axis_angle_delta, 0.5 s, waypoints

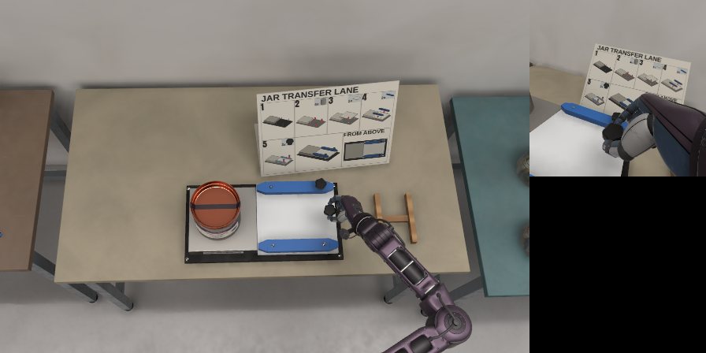R 524 -335 152, 27 46 -84, 94 -32 13, 17, tips 14 20 104, 12 60 105, 5 38 53, -9 36 47, -19 35 43. Base. Camera 124 24 1608, 35 -13 -93, -29 -96 3

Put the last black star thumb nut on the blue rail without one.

position: -6.2 2.7 -4.0; rotation: 0.51 0.37 0.78 13.3; gripper: 0.2; thumb: 0.1 1.7 -0.5; index: 0.3 -1.6 -0.4; ring: 0.0 0.0 0.0; little: 0.1 0.0 0.1
base: 0.0 0.0 0.0
